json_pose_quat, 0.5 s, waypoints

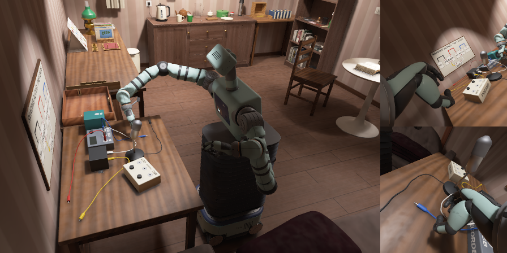R 601 -189 67, -21 1 -98, 12 99 -2, 14, tips 14 21 91, 14 58 91, 5 37 62. L 379 381 264, 47 -46 -76, -79 17 -59, 15, tips 14 -20 91, 14 -59 92, 5 -37 62. Base. Camera 772 1215 998, -29 -78 -55, -94 33 4
{"right": {"position": [0.601, -0.189, 0.067], "rotation": [0.107, -0.059, -0.993, 0.003], "gripper": 0.014, "thumb": [0.014, 0.021, 0.091], "index": [0.014, 0.058, 0.091], "middle": [0.005, 0.037, 0.062]}, "left": {"position": [0.379, 0.381, 0.264], "rotation": [0.062, -0.543, 0.764, -0.344], "gripper": 0.015, "thumb": [0.014, -0.020, 0.091], "index": [0.014, -0.059, 0.092], "middle": [0.005, -0.037, 0.062]}, "base": [0.000, 0.000, 0.000]}

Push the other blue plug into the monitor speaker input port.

{"right": {"position": [0.589, -0.172, 0.051], "rotation": [0.242, -0.060, -0.968, 0.009], "middle": [0.005, 0.036, 0.063]}, "left": {"rotation": [0.064, -0.546, 0.762, -0.342], "thumb": [0.013, -0.019, 0.091]}}
